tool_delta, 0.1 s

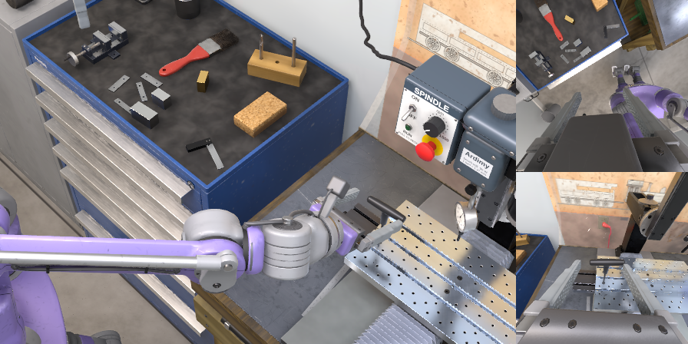R 182 966 714, 63 47 62, 70 1 -71, 80. L -319 804 1041, 0 100 0, 35 0 -94, 80. Camera 1182, 0 77 64, 100 1 0

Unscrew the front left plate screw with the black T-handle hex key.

R501492499496485502500 L500500500
